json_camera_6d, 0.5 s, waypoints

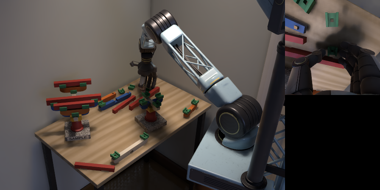R 21 -47 2195, -1 83 56, 43 -50 75, 43, tips 0 -34 176, 30 32 178, 0 32 178, -30 31 178. Camera 1226, 1 -83 -56
{"arm": {"position": [0.021, -0.047, 2.195], "rotation": [-0.903, -0.248, 0.350, 0.429, -0.504, 0.750], "gripper": 0.043, "thumb": [0.000, -0.034, 0.176], "index": [0.030, 0.032, 0.178], "middle": [0.000, 0.032, 0.178], "ring": [-0.030, 0.031, 0.178]}}

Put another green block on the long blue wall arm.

{"arm": {"position": [0.020, -0.040, 2.200], "rotation": [-0.902, -0.251, 0.352, 0.432, -0.502, 0.749], "gripper": 0.043, "thumb": [0.000, -0.034, 0.176], "index": [0.030, 0.032, 0.177], "middle": [0.000, 0.032, 0.178], "ring": [-0.030, 0.031, 0.178]}}
